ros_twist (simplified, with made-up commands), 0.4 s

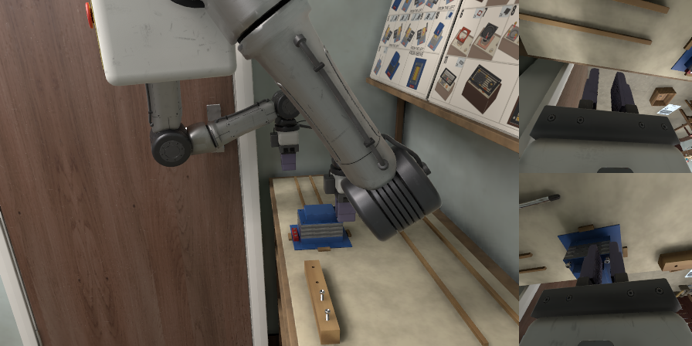R 362 11 81, 0 0 -100, -32 -95 0, 15. L 343 292 117, 0 0 -100, -31 -95 0, 22. Base. Camera -71 -700 489, 29 89 -34, 94 -33 -5

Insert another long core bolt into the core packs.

right_twist: {linear: {x: -0.001, y: -0.007, z: 0.034}, angular: {x: -0.01, y: 0.00, z: 0.06}}
right_gripper: {position: 0.015}
left_twist: {linear: {x: 0.000, y: 0.000, z: 0.000}, angular: {x: 0.00, y: 0.00, z: 0.00}}
left_gripper: {position: 0.022}
cmd_vel: {linear: {x: 0.000, y: 0.000}, angular: {z: 0.000}}
